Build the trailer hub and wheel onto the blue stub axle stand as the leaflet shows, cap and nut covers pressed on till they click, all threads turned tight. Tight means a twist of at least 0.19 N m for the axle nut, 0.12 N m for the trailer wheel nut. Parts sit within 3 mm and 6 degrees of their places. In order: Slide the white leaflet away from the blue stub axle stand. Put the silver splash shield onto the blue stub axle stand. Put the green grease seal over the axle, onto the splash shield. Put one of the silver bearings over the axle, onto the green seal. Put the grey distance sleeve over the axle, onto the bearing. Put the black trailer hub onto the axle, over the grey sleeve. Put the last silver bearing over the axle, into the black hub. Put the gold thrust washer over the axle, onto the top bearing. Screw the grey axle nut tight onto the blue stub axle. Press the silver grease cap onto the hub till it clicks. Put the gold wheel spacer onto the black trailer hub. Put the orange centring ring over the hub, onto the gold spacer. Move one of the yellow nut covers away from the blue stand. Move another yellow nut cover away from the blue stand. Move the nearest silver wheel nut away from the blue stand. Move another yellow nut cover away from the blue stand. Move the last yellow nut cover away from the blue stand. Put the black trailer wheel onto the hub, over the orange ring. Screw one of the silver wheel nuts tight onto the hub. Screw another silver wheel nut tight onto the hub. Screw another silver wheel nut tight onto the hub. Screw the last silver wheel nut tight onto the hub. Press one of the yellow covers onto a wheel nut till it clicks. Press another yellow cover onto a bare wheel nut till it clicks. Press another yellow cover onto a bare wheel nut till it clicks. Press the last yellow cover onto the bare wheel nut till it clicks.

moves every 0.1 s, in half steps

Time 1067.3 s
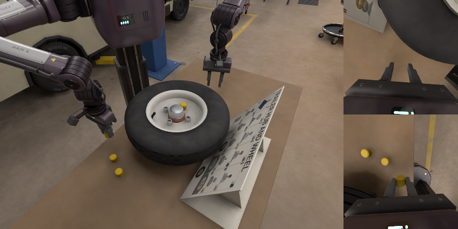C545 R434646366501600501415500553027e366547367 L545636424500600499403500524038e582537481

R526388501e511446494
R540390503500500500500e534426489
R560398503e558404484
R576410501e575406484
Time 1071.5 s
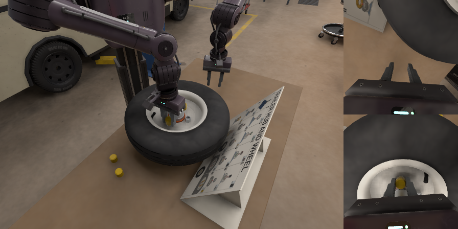C545 R495634366500600501416500554026e428531361 L545635424500600499403500524038e582537481

R500506500
R500496500
R500494500
hold
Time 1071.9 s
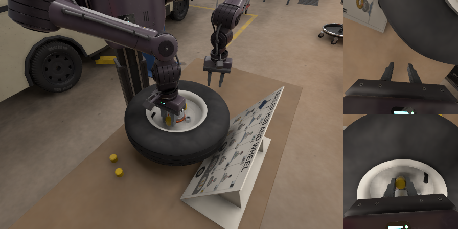C545 R495634366500600501416499554026e428531361 L546636423499600499403500524038e582537481

hold
hold
R500494500501500498512
hold
hold
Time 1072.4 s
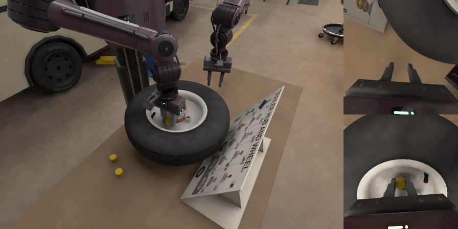C545 R495634366500600501416499554026e428531361 L546636424499600499403500524038e582537481

hold
hold
hold
hold
hold
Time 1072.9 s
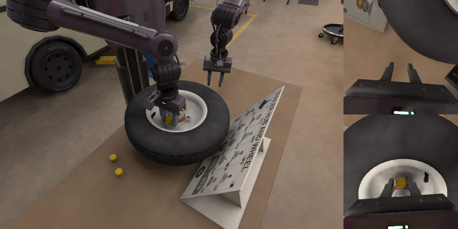C545 R495633366501600501416500554038e428531360 L546636424499600499403500524038e582537481

R497498501503500497500
R497496501507500494500
R495496502510498493500
R497496503512498492500
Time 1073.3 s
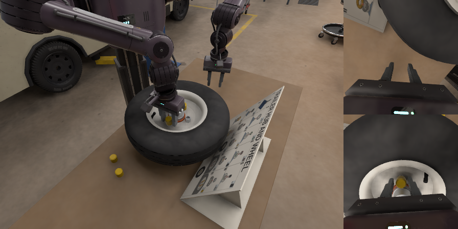C545 R495633366505600507415500553038e425532359 L546636424499600499403500524038e582537481

R497496503512498492500
R497496503512498492500
R497496503510498493500
R497496501509500495500
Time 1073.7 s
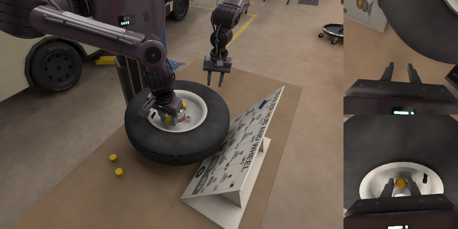C545 R495632366509598515415500552038e420533358 L546636424499600499403500524038e582537481

R497496501506500496500
hold
hold
R497500501500500500478
hold
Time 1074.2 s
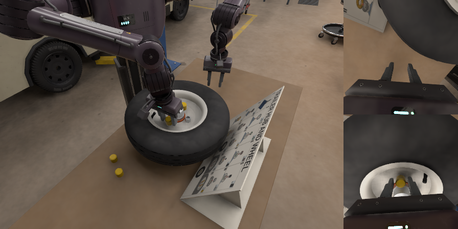C545 R495632366510598517415500552038e419534358 L546636424499600499403500524038e582537481

hold
hold
hold
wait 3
R497498501497500501500
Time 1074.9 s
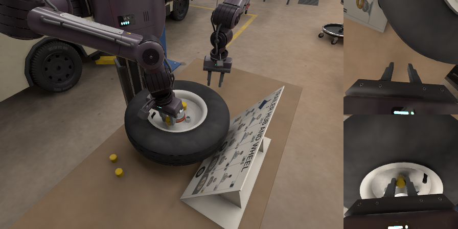C545 R495632366510598517415500552026e419534358 L546636424499600499403500524038e582537481

hold
R497500501497500503500
R497500501495500502500
R497498501495500502500
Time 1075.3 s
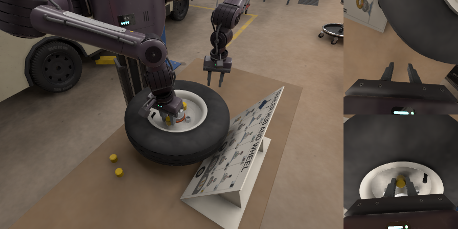C545 R495632366509599514415500552026e420533358 L546636424499600499403500524038e582537481

hold
R497498501497500501500
R497498501495500502500
R497498503495500502500
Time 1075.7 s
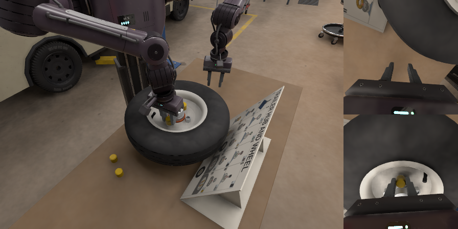C545 R495632366507599511415500552026e421533359 L546636424499600499403500524038e582537481

R497498503497500503500
R497500501497500503500
R497500501497500503500
R497498501497500503500
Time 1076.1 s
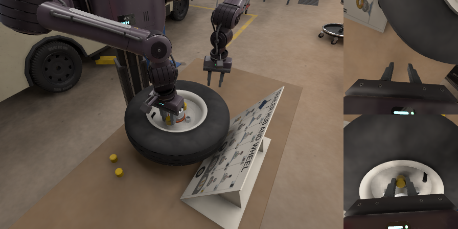C545 R495632366505600508415500552026e423532359 L546636424499600499403500524038e582537481

R497498501496500500500
R497498501496500500500
R497498503497500503500
R497498501497500503500
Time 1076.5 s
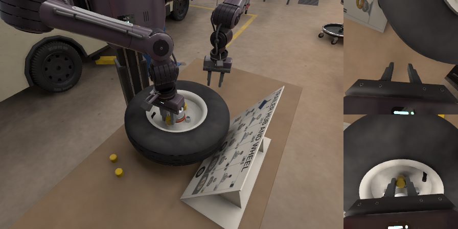C545 R495632366503600505415500552026e424531360 L546636424499600499403500524038e582537481

R497498501497500503500
R497498501497500503500
R497498501495500502500
hold
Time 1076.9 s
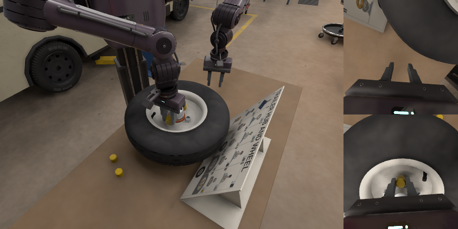C545 R495631366501600502415500552026e426531360 L546636424499600499403500524038e582537481

R497498503497500501500
R497498501497500503500
R497498501495500502500
hold
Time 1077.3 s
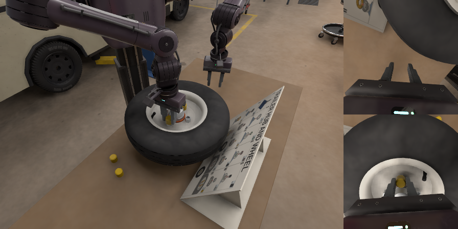C545 R495631366500600500415500552026e428530361 L546636424499600499403500524038e582537481

hold
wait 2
R496502500
R496504500
R496508500
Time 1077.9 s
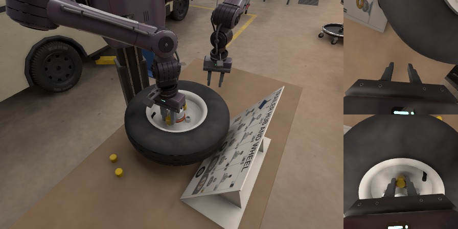C545 R495632366500600500415500552026e428530361 L546636424499600499403500524038e582537481

R496512500
R496514500
R496514500
R496512500
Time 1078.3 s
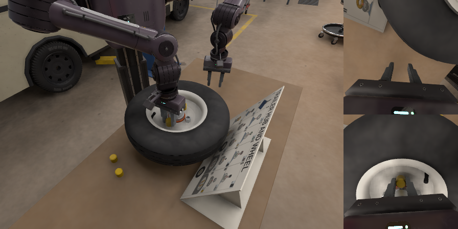C545 R495634366500600500415500552026e428532360 L546636424499600499403500524038e582537481

R496514500
hold
hold
R496506500
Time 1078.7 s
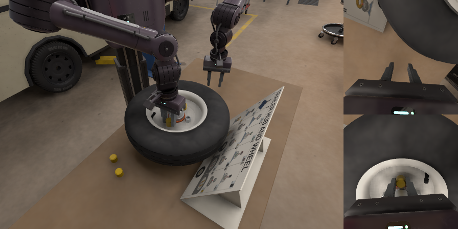C545 R495634366500600500415501552026e428532360 L545636424500600499403500524038e582537481

R496498500
R496496500
hold
hold
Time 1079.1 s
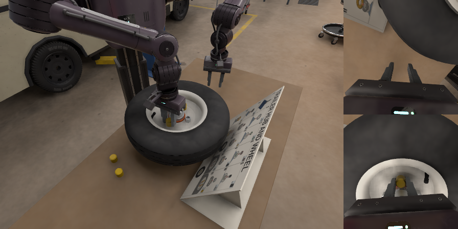C545 R495634366500600500415500552026e428532360 L546636423499600499403500524038e582537481

hold
R496496500500500500512
hold
hold
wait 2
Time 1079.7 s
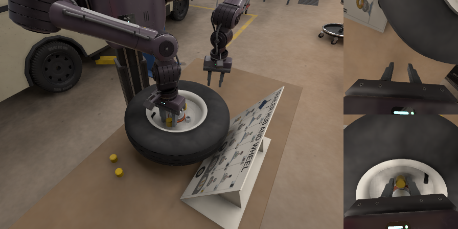C545 R495634366500600500415500552036e428532360 L546636424499600499403500524038e582537481

hold
hold
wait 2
R497472501
R494444499500500500503
